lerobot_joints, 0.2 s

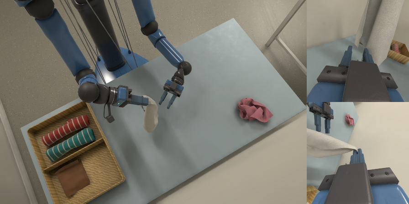R joints -2 39 109 48 -98 -117, 638 -27 424, 45 76 -47, 23 41 88, 2. L joints 7 11 85 84 -65 -81, 619 77 174, 53 -85 -5, -85 -53 1, 36. Torso joints 674. Base. Camera 932 -107 1318, -29 12 -95, 49 87 -4
{"right_j1.pos": -2.4, "right_j2.pos": 39.1, "right_j3.pos": 108.8, "right_j4.pos": 48.5, "right_j5.pos": -98.2, "right_j6.pos": -117.1, "right_grip.pos": 2, "left_j1.pos": 6.8, "left_j2.pos": 10.7, "left_j3.pos": 85.4, "left_j4.pos": 84.1, "left_j5.pos": -65.3, "left_j6.pos": -81.4, "left_grip.pos": 38, "t1.pos": 673.9, "forward.pos": 0.0, "left.pos": 0.0, "turn_left.pos": 0.0}

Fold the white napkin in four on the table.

{"right_j1.pos": -2.3, "right_j2.pos": 39.1, "right_j3.pos": 108.8, "right_j4.pos": 48.5, "right_j5.pos": -98.2, "right_j6.pos": -117.1, "right_grip.pos": 0, "left_j1.pos": 4.6, "left_j2.pos": 9.6, "left_j3.pos": 87.9, "left_j4.pos": 79.9, "left_j5.pos": -60.7, "left_j6.pos": -79.1, "left_grip.pos": 33, "t1.pos": 673.9, "forward.pos": -0.1, "left.pos": 0.0, "turn_left.pos": 0.0}
